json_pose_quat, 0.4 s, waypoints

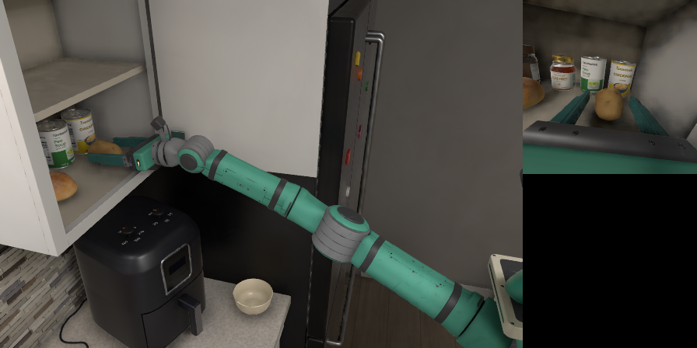R 264 1029 540, 7 99 -12, 100 -7 0, 93. Camera -597 334 1019, 84 26 -47, 29 -96 0
{"arm": {"position": [0.264, 1.029, 0.540], "rotation": [0.454, -0.545, -0.511, -0.485], "gripper": 0.093}}

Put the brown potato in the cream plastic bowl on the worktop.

{"arm": {"position": [0.264, 1.031, 0.540], "rotation": [0.453, -0.546, -0.510, -0.486], "gripper": 0.054}}
